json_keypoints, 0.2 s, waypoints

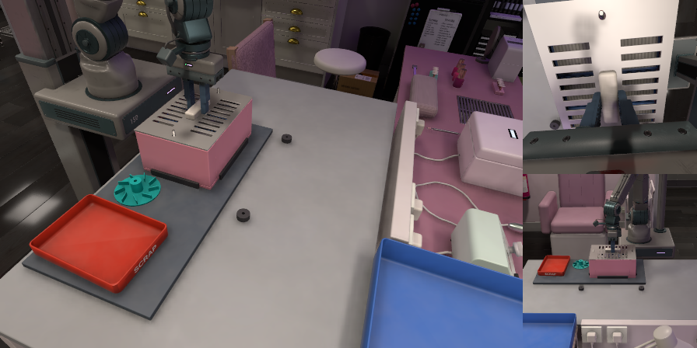R 445 -158 1001, -1 0 -100, -100 0 1, 23. Base. Camera 803 -760 1399, -24 72 -65, 94 35 5
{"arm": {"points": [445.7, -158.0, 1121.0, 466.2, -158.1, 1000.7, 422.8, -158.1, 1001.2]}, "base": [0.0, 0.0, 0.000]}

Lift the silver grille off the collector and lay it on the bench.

{"arm": {"points": [445.9, -158.2, 1126.8, 455.3, -158.4, 1006.7, 434.8, -158.4, 1006.9]}, "base": [-0.1, 0.0, 0.000]}
